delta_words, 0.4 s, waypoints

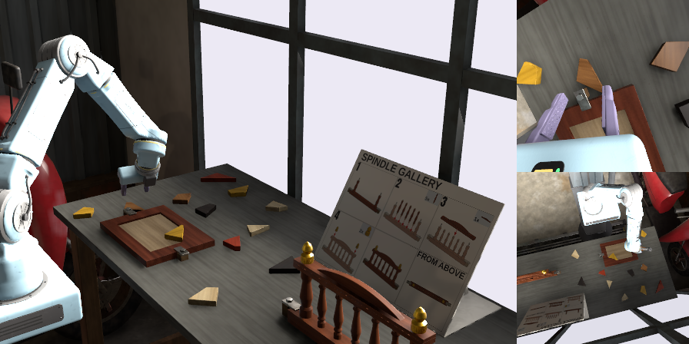R -330 763 1836, -21 86 46, 91 0 41, 55. Base. Camera 842, 0 36 93, 100 1 0

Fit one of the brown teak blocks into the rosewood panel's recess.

R right 0 tipaway 0 B500555499
